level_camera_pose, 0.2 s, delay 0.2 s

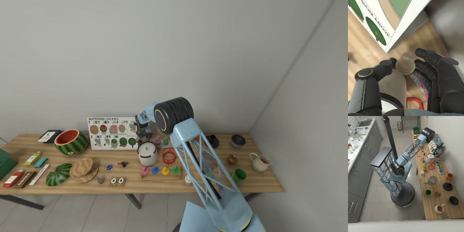R -269 838 647, -15 98 13, 63 0 78, 42, tips 0 -35 176, 30 31 178, 0 31 178, -30 30 178. Base. Head 22 41. Camera 933, 0 66 75, 100 0 0
R433709412485598513563500578042t500500500i500500500m500500500r500500500 B500500500 E500500

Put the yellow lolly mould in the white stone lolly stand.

R433703412485598513563500578024t500511497i500495499m500496499r500495499
